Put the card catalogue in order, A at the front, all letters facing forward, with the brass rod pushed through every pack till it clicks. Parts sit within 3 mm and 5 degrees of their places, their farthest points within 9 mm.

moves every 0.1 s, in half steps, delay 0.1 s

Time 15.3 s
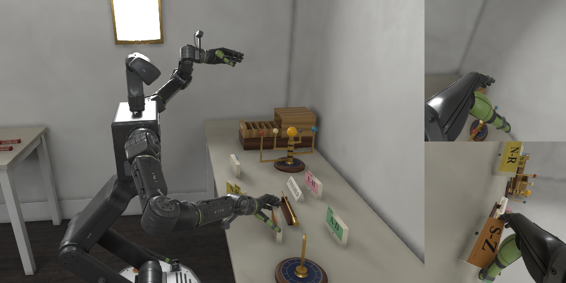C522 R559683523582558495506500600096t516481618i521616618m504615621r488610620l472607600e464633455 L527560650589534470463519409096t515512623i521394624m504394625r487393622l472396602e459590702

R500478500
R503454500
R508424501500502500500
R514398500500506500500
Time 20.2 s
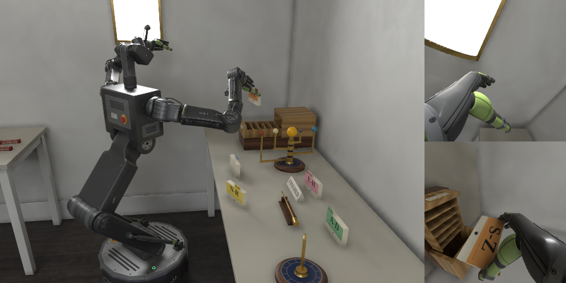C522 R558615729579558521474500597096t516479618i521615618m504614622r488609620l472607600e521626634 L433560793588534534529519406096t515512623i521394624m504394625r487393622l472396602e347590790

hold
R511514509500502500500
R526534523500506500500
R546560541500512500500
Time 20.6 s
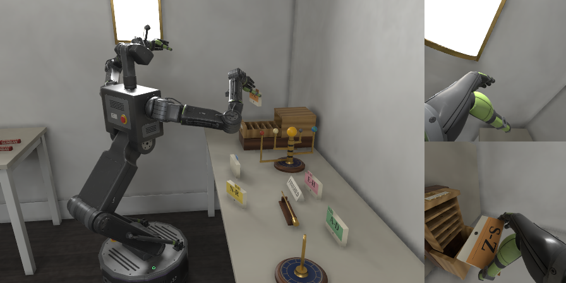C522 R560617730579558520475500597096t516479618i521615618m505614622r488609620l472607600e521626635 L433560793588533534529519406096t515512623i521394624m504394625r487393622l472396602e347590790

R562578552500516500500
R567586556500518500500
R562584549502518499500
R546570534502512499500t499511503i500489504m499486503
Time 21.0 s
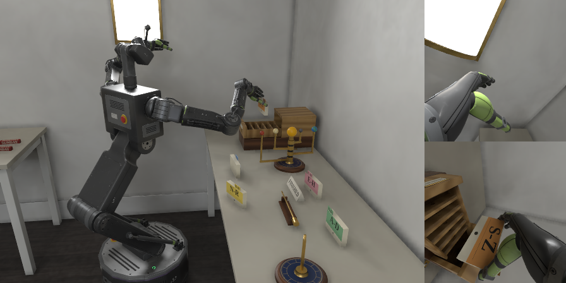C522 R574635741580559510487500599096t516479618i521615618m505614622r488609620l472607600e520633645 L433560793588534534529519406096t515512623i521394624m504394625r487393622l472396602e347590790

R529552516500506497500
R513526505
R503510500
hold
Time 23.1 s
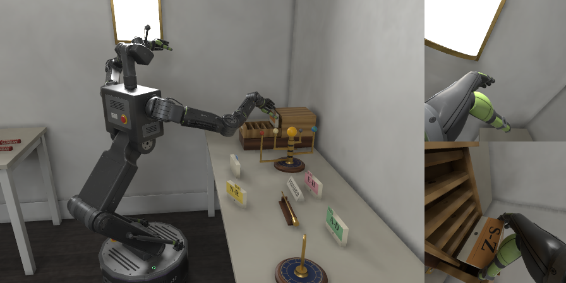C522 R590653744579560506493499600096t516479619i522615619m504614622r488609620l472607600e518638654 L433560793588534534529519406096t515512623i521394624m504394625r487393622l472396602e347590790

R500536497498500501500
R503546498496502505500t496511503i499488504m501486503r502497501
R504538502497502507500r500499501
R502520499
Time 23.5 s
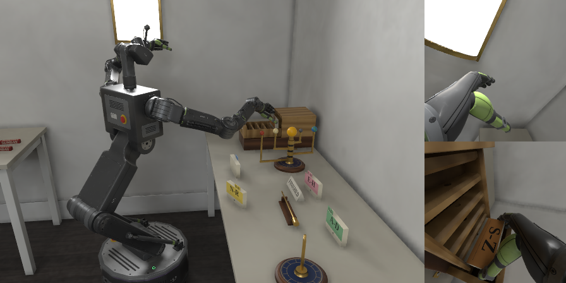C522 R590661744579561506493499600096t516479619i522615619m503614622r488609620l472607600e517641654 L433560793588533534529519406096t515512623i521394624m504394625r487393622l472396602e347590790

R498506497500500503500
hold
hold
hold
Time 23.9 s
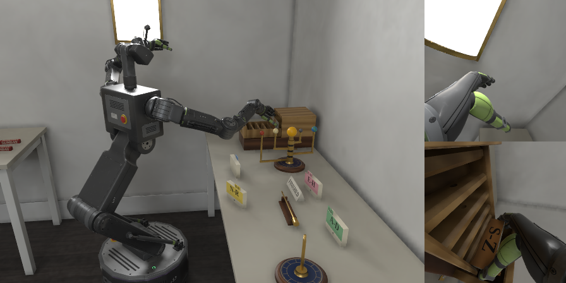C522 R590664744577563506493499600096t515479618i521615619m504614623r487609621l472607600e517642654 L433560793588533534529519406096t515512623i521394624m504394625r487393622l472396602e347590790

Rt498508503i499491503m501489502
Rt500503501i500497501m501496501
R496498498t500499499i500501499m500501499r500501499l500501499
R495494496t498498498i500503498m500503498r500504498l500503498
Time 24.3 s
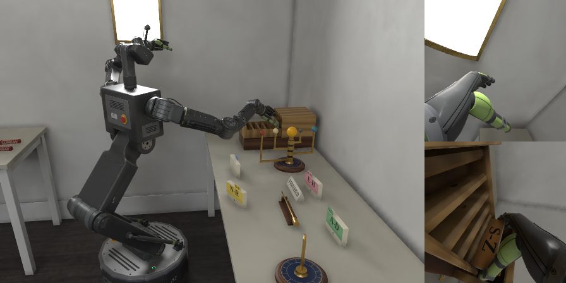C522 R590664744577563506493499600096t515478618i521615618m503615622r487609621l472607600e517641655 L433560793588534534529519406096t515512623i521394624m504394625r487393622l472396602e347590790

R488480496t500496497i500505497m500504497r500506497l500505496
R475462493t502488491i500514489m500513488r500517488l498515487
R456438480t500487488m501514487r501515489
R439424462500502500500t500491492i500508493l498511490
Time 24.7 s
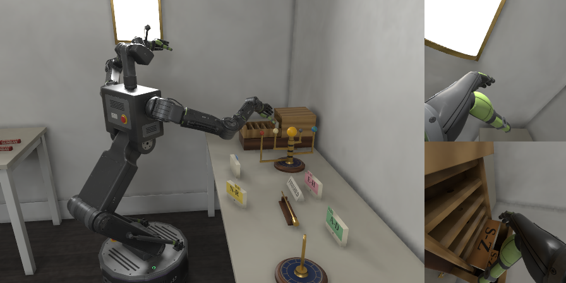C522 R587659743577563506493499600096t516469612i521625611m503624615r487620614l471617592e517641652 L433560793588534534529519406096t515512623i521394624m504394625r487393622l472396602e347590790

R432426435500506500500t499497496m500504496r500507493l499505494
R431438414500508500500
R434446404500508500500m500499500e499472405
R436448400501508502500
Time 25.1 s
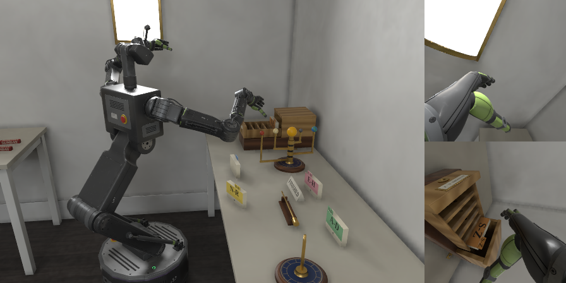C522 R572644728578563503497499600096t515463606i521630607m504631608r487630605l469624584e518638637 L433560793588533534529519406096t515512623i521394624m504394625r487393622l472396602e347590790

R436450400501508502500
R435450402501508502500
R436452406498508501500
R441454414498508501500
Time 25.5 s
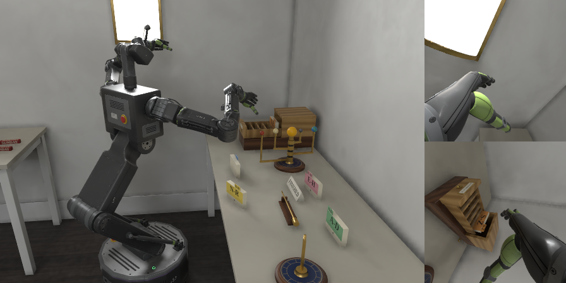C522 R559633706578563499502498600096t515463606i521630607m504630608r487631604l469625584e516629615 L433560793588534534529519406096t515512623i521394624m504394625r487393622l472396602e347590790

R455464434
R468476452501504502500
R481486474
R493492490
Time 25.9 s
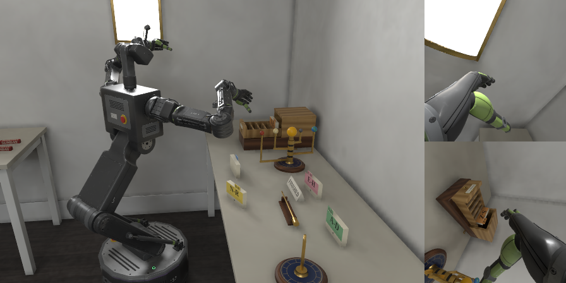C522 R550627693578563497506498600096t515463606i521630607m504630608r487631604l469625584e509619600 L433560793588533534529519406096t515512623i521394624m504394625r487393622l472396602e347590790

hold
hold
hold
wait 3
R497498500
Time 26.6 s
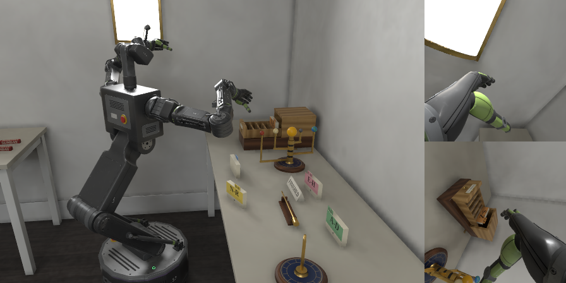C522 R550626693578563497506498600096t515463606i521630607m504630608r487631604l469625584e509617599 L433560793588534534529519406096t515512623i521394624m504394625r487393622l472396602e347590790

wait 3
B499497499
B496492498
B493486497
R500500493500500500500 B491480496
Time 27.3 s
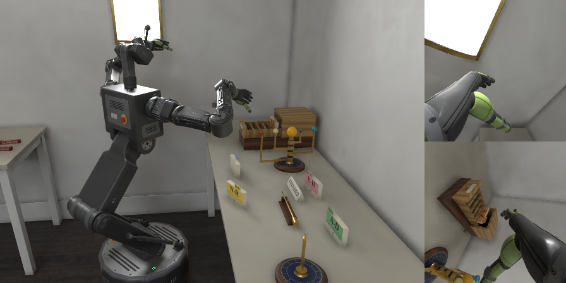C522 R550626691578563496506498600096t515463606i521630607m504630608r487631604l469625584e509617597 L434560792588534533529519406096t515512623i521394624m504394625r487393622l472396602e348590789

B488474494
R502500496 B485469493
B483464492
B481460491
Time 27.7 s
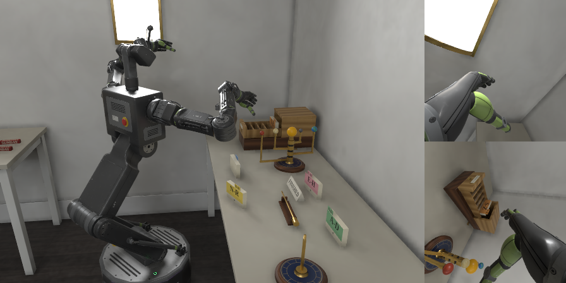C522 R555627677578563495508499600096t515463606i521630607m504630608r487631604l469625584e512617584 L440560780589533532527519406096t515512623i521394624m504394625r487393622l472396602e355590779

B479456490
B477451489
B475447488
B473444487
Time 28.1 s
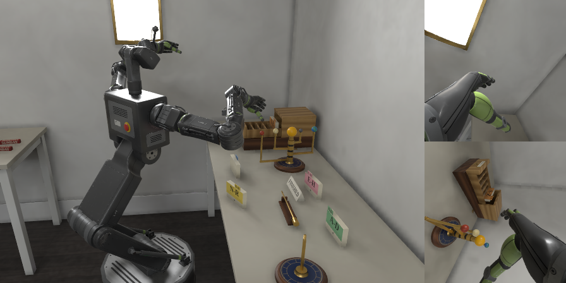C522 R563626653577563492511498599096t515463606i521630607m504630608r487631604l469625584e518618561 L452560759590533529524519405096t515512623i521394624m504394625r487393622l472396602e366590760

B472442487
B471439486
B470438486
B469436485
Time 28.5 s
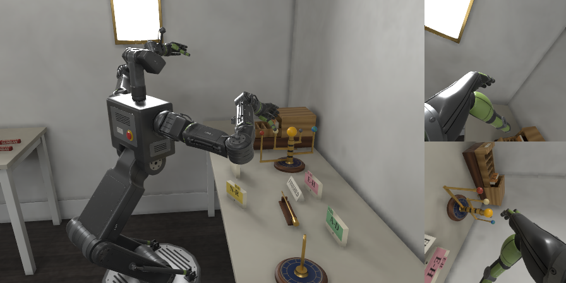C522 R574627620577563489515498599096t515463606i521630607m504630608r487631604l469625584e524618530 L466560730591533526520519404096t515512623i521394624m504394625r487393622l472396602e381590735

B469435485
B468435485
B468435486
B469435485
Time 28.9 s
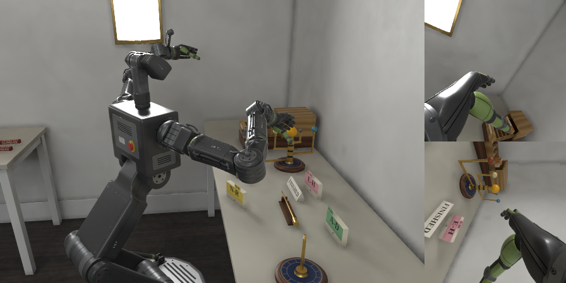C522 R583627582576563486520498598096t515463606i521630607m504630608r487631604l469625584e530618495 L481560697592534522516519403096t515512623i521394624m504394625r487393622l472396602e396590706

B470437485
B471439486
B472441487
B473443487
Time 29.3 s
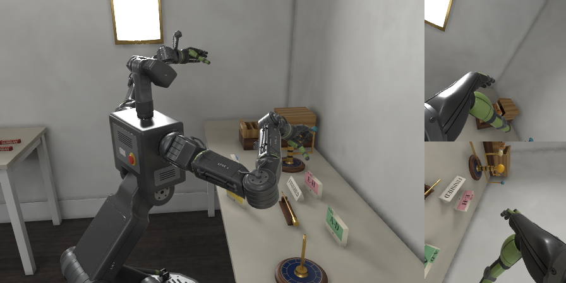C522 R591627545576563483524498597096t515463606i521630607m504630608r487631604l469625584e534618461 L494560664593534517512519403096t515512623i521394624m504394625r487393622l472396602e409590678

B474447488
B476451489
B478454490
L496500505 B480458490
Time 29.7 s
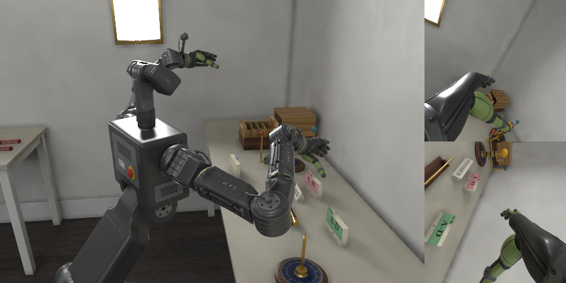C522 R596627514575563480527498596096t515463606i521630607m504630608r487631604l469625584e536618432 L504559636593534514508519402096t515512623i521394624m504394625r487393622l472396602e419590653

B483463491
B485468493
B487473494
B490479495
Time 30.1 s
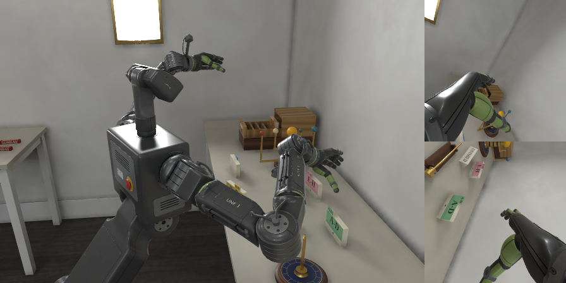C522 R599627491574563478530498595096t515463606i521630607m504630608r487631604l469625584e537618411 L510559616594533512505519402096t515512623i521394624m504394625r487393622l472396602e426590635

B493485497
B496490498
hold
hold
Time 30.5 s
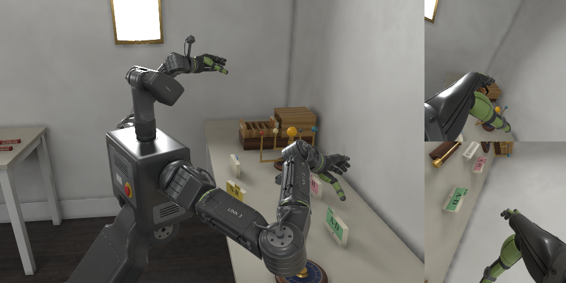C522 R600627482574563477531498595096t515463606i521630607m504630608r487631604l469625584e537618402 L512559608594533511504519402096t515512623i521394624m504394625r487393622l472396602e428590628

hold
hold
hold
hold
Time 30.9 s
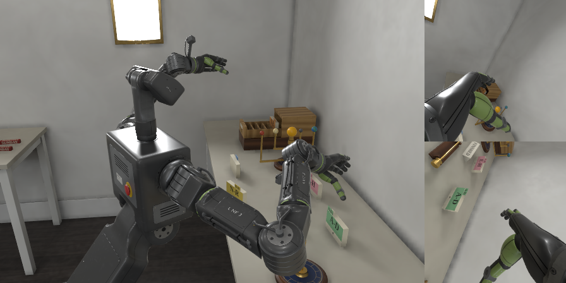C522 R600627482574563477531498595096t515463606i521630607m504630608r487631604l469625584e537618402 L512560609594534510504519402096t515512623i521394624m504394625r487393622l472396602e429590627

hold
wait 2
Lt500501500i500499500
Lt500506498i500493497m500496498r500499499
Lt500514493i500484491m500489494r500492496l500496497
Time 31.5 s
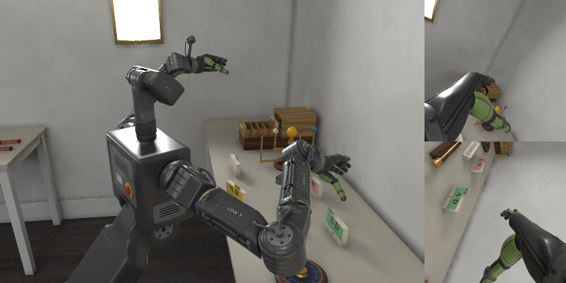C522 R600627482574563477531498595096t515463606i521630607m504630608r487631604l469625584e537618402 L512560608594534510504519402096t515512623i521394624m504394625r487393622l472396602e429590627

Lt502520487i500479485m500481487r500484490l499489492
Lt502519486i500483487m500481486r500482488l499485488
Lt499511491i500489490l498485486
Lt499504495i500494494m500493494r500493494
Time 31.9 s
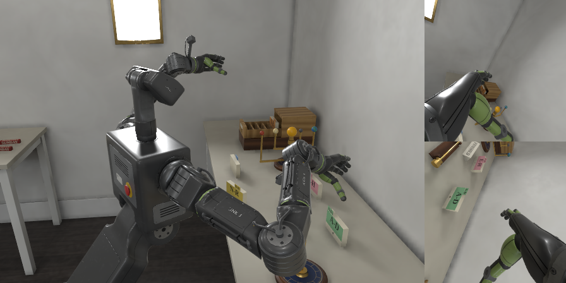C522 R600627482574563477531498595096t515463606i521630607m504630608r487631604l469625584e537618402 L512560608594534510504519402096t517532612i521376613m504376614r487379613l471387596e429590627

Lt499501498r500494495
Lr500496496l499497496
L500508503
L503526510500500503500l499497496
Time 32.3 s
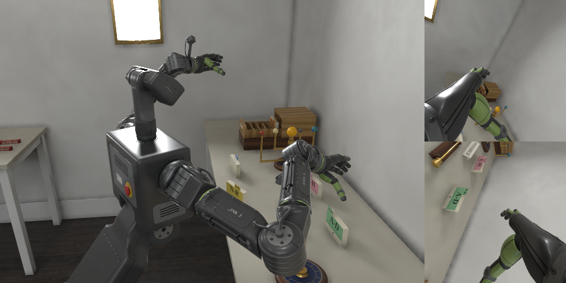C522 R600627482574563477531498595096t515463606i521630607m504630608r487631604l469625584e537618402 L512560608594534510504519402096t516536607i521370607m504369608r487370605l471380590e429590627

L507550520499498508500
L512574531498496521500l499497496
L518594539496492535500
L520604542494490543500l499497496e507514503
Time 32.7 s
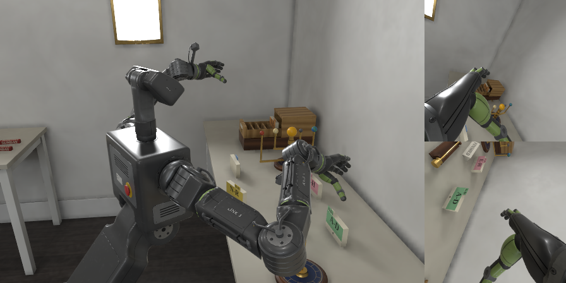C522 R600627482574563477531498595096t515463606i521630607m504630608r487631604l469625584e537618402 L514570612591541511504518402096t516536607i521370607m504369608r487369605l471380589e427595629

L520608542492490547500
L521608544490488549500l499497496
L524610544490488549500
L524610544489490547500l499497496e535514497
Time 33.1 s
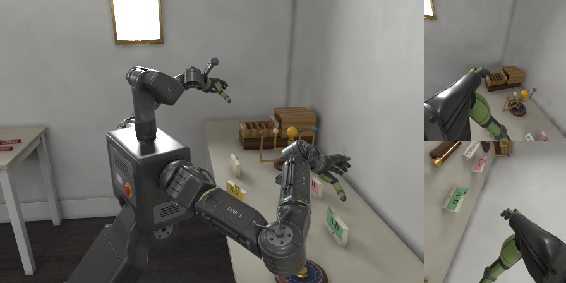C522 R600627482574563477531498595096t515463606i521630607m504630608r487631604l469625584e537618402 L518595622570570514506514401096t516536607i521370607m504369608r487369604l470379588e431599629

L522612545488490548500l499497496
L521612544488488548500
L522612545486488546500l499497496e552516490
L524612544486490546500l499497496e556502485
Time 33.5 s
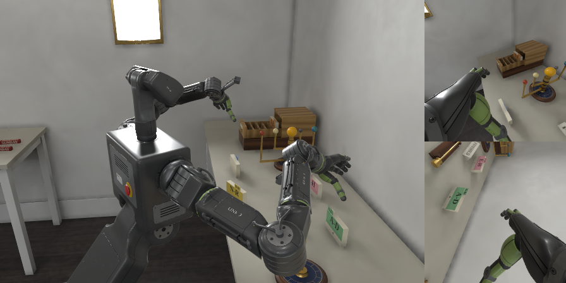C522 R600627482574563477531498595096t515463606i521630607m504630608r487631604l469625584e537618402 L522621632539591511511507401096t516536607i521370607m504369608r487369604l470378587e439603629

L522612545485490545500e565510481
L522612545484488546500e573528475
L520612542485490540500e575536471
L517606534489492533500e564538469
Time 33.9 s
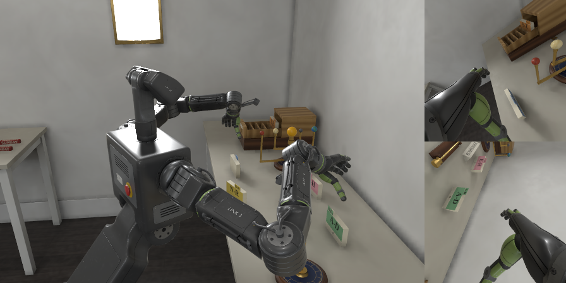C522 R600627482574563477531498595096t515463606i521630607m504630608r487631604l469625584e537618402 L526647642504600500518499402096t516536607i521370607m504369608r487369604l470377586e453607625

L509592526493494522500e546538475
L502570513497498510500
L497544507
L497520502
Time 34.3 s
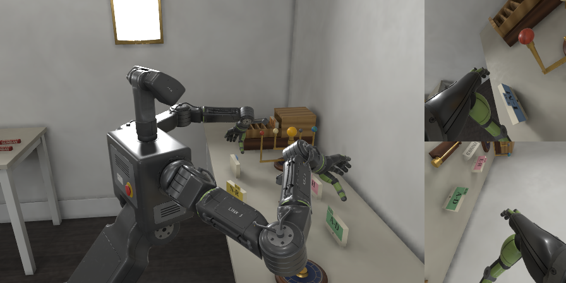C522 R600627482574563477531498595096t515463606i521630607m504630608r487631604l469625584e536618402 L528667647486599493522496403096t516536607i521370607m504369608r487369604l470377586e464614620

L496506501
hold
L500498500
hold
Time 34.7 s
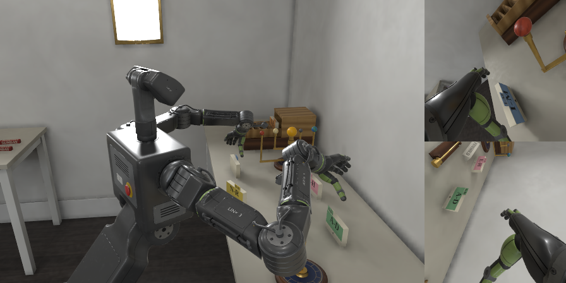C522 R600627482574563477531498595096t515463606i521630607m504630608r487631604l469625584e536618402 L528670647486599493522496403096t516536607i521370607m504369608r487369604l470377586e464616620

hold
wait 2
L494496499
hold
L496496501
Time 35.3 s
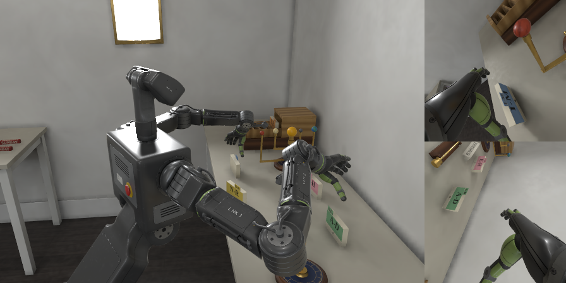C522 R600627482574563477531498595096t515463606i521630607m504630608r487631604l469625584e536618402 L528670647487599493522496403096t516536607i521370607m504369608r487369604l470377586e464616620

hold
hold
L496516501498500501500t500497503i500506504m500505504r500505504l502505506
L494534502t500495505i500506505m500505505
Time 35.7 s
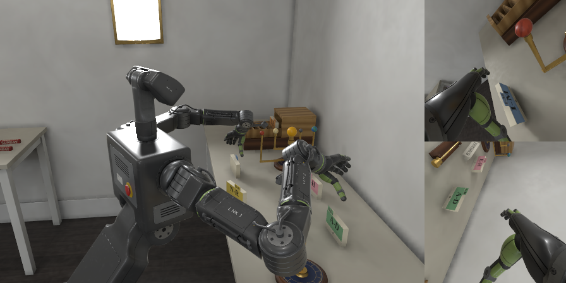C522 R600627482574563477531498595096t515463606i521630607m504630608r487631604l469625584e536618402 L528670647487599493522496403096t516536607i521370607m504369608r487369605l470377586e463616620

L491546501498500501500m500505504r500505504l501505505
L490544500t500496503i500504503m500505504r500504504l500505505
L492538499t500497502i500505504m500505504r500504504l500505505
L494528499t500497502m500505504r500504504l500505504
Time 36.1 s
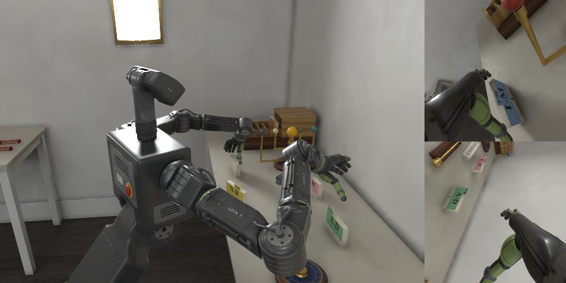C522 R600627482574563477531498595096t515463606i521630607m504630608r487631604l469625584e536618402 L526680647485599492522496403096t515531612i521377612m504376614r487376610l472386595e463621620

L496516498t500497502i500504503m500505504r500506504l500505504
L497504500t500497502i500505503m500505503r500506504l500509506
Lt499496502i500504503m500505503r500506504
Lt500496503i500499500m500505504r500505503
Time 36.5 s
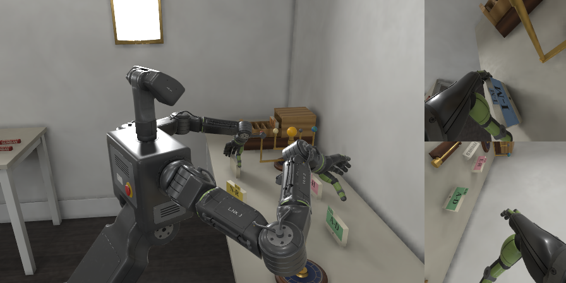C522 R600627482574563477531498595096t515463606i521630607m504630608r487631604l469625584e536618402 L526683647486599492522496403096t516526615i521382616m504383619r487382615l472395602e463623620

Lt500495503m500504503r500505503l500504502
Lt500500501r500505503l500504502
Lt500494502i500505503m500502500r500503502l500493495
Lt500488504i500509504m500505500
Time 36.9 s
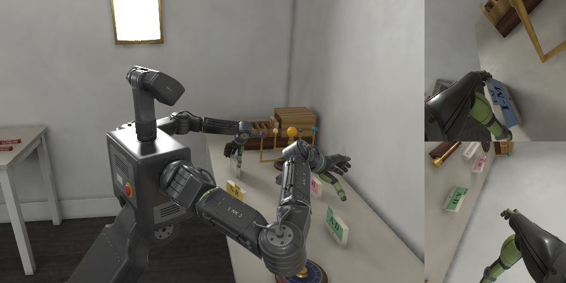C522 R600627482574563477531498595096t515463606i521630607m504630608r487631604l469625584e536618402 L526683647486599492522496403096t515524617i521381616m504385621r488389619l472401605e463623620

Lt500482506i500512505m500506501
Lm501507501
Lt500484505i500512505m501510503r500502501l500500501
hold
L498496501i499511505
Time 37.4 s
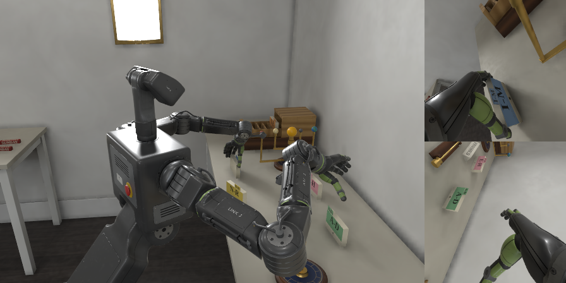C522 R600627482574563477531498595096t515463606i521630607m504630608r487631604l469625584e537618402 L526683647486599492522495403096t515520619i521383618m504385620r488390620l472392599e463623620

L496480501
L494458502500502500500e492476506
L485428506500510500500e474458516
L476410507500520500500e459454525
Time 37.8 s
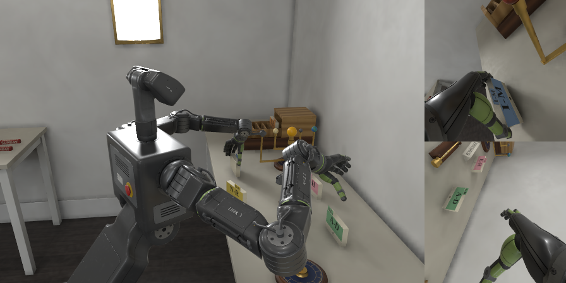C522 R600627482574563477531498595096t515463606i521630607m504630608r487631604l469625584e536617402 L526679647486599492522496402096t515520619i522383618m503386622r488391620l472393600e462620621

L469412508500534500500t499485504i497513504m502504500e448458527
L469424508500546500500e434464528
L468430510500552500500e430470525
L465434510500552500500e429474521
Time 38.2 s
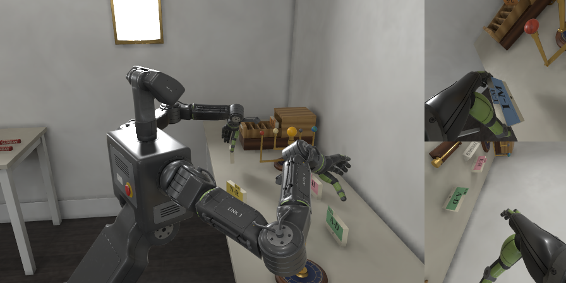C522 R600627482574563477531498595096t515463606i521630607m504630608r487631604l469625584e536617402 L520661649484599496497496400096t515519619i522383617m503389622r488391620l472393600e450611626

L461438511500552500500t499487503i497515505e424476517
L459440512500554500500
L455442512500554500500
L450446513500552500500
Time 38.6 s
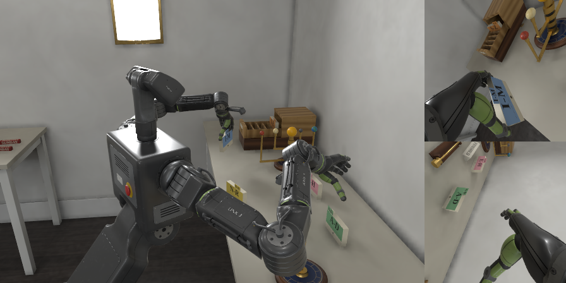C522 R600627482574563477531498595096t515463606i521630607m504630608r487631604l469625584e537618402 L513648651484599503458496409096t515518620i522383617m503389621r488391620l472393600e433606630

L446452517500552500500
L441460517500552500500
L437470518500552500500t499488503i496514506m503505502
L438476520500550500500
